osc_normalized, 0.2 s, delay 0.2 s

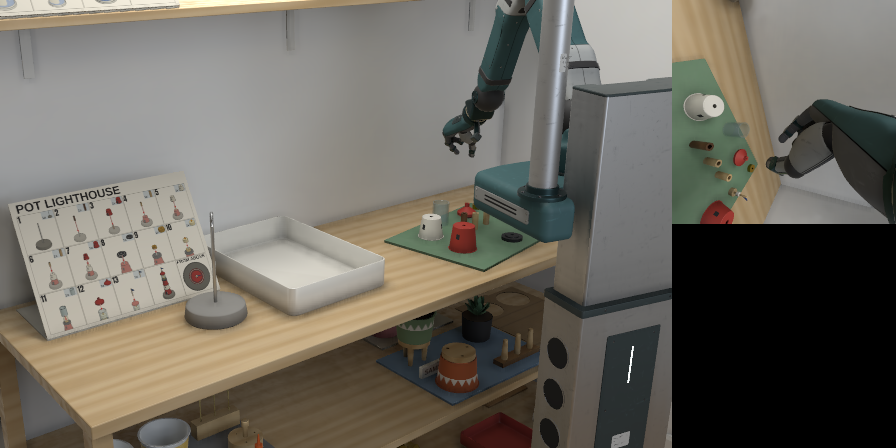R 610 -87 251, 27 -49 -83, 87 49 0, 17, tips 15 24 125, 15 69 126, 6 44 74. Base. Camera -1275 1140 833, 86 -39 -33, -41 -91 0

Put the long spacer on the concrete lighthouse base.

[0.000, 0.000, -0.111, 0.000, 0.000, 0.000, 0.65, 0.000, 0.000, 0.000, 0.000, 0.000, 0.000, 0.000, 0.000, 0.000, 0.000, 0.000, 0.000]
